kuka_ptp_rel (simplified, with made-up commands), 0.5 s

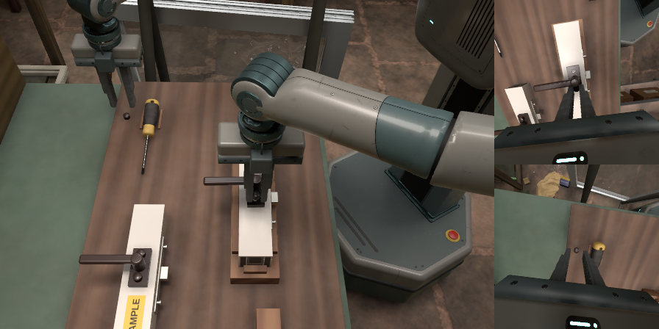R joints 97 25 -109 51 -75 82 -38, 793 -292 72, 0 0 -100, -88 48 0, 30. L joints 103 23 -102 84 -77 84 -59, 671 99 130, 0 0 -100, -88 48 0, 14. Torso joints 637. Base. Camera 905 453 790, -30 -51 -80, -87 49 2

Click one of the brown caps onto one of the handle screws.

R: PTP_REL {A1 -0.08, A2 -0.12, A3 0.01, A4 -0.28, A5 0.03, A6 0.04, A7 -0.15}
L: PTP_REL {A1 -0.78, A2 0.08, A3 -0.29, A4 0.15, A5 -0.64, A6 -0.67, A7 0.08}
L: GRIP(0.0)
